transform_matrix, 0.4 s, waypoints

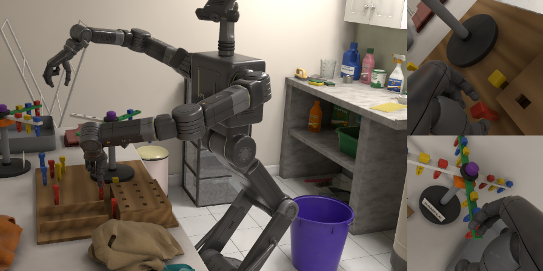R 528 -435 1124, 0 0 -100, 100 0 0, 44, tips 15 18 124, 24 76 126, 6 76 125, -10 40 66, -22 39 60. L 536 68 883, 0 0 -100, 44 90 0, 17, tips 15 -25 124, 15 -70 125, 6 -43 74, -10 -41 66, -21 -39 60. Base. Camera 1043 1523 1542, -51 -81 -30, -85 52 4
right matrix: -0.003 1.000 0.000 0.528 1.000 0.003 0.001 -0.435 0.001 0.000 -1.000 1.124; gripper: 0.044; thumb: 0.015 0.018 0.124; index: 0.024 0.076 0.126; middle: 0.006 0.076 0.125; ring: -0.010 0.040 0.066; little: -0.022 0.039 0.060
left matrix: -0.899 0.438 0.000 0.536 0.438 0.899 -0.004 0.068 -0.002 -0.004 -1.000 0.883; gripper: 0.017; thumb: 0.015 -0.025 0.124; index: 0.015 -0.070 0.125; middle: 0.006 -0.043 0.074; ring: -0.010 -0.041 0.066; little: -0.021 -0.039 0.060
base: 0.000 0.000 0.000

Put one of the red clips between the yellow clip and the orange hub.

right matrix: -0.003 1.000 -0.001 0.528 1.000 0.003 0.002 -0.435 0.002 -0.001 -1.000 1.124; thumb: 0.015 0.017 0.125; index: 0.024 0.077 0.126; middle: 0.006 0.077 0.125; little: -0.021 0.039 0.059
left gripper: 0.005; thumb: 0.015 -0.032 0.124; index: 0.016 -0.060 0.126; little: -0.021 -0.039 0.059
